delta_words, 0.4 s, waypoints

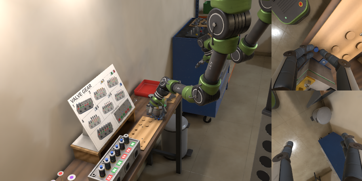R 439 908 1801, -12 96 26, -67 -27 69, 126, tips 0 -75 146, 12 74 147, -12 74 147. L 62 1001 1395, 2 100 0, -99 2 -12, 15, tips 0 16 145, 12 -16 146, -12 -16 147. Base. Camera 1867, -4 50 87, 100 8 0

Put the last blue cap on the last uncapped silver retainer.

R right 0 tipnear 1 L down 2 tipaway 0 close 9t500496500i500505500m500505500 B500500500
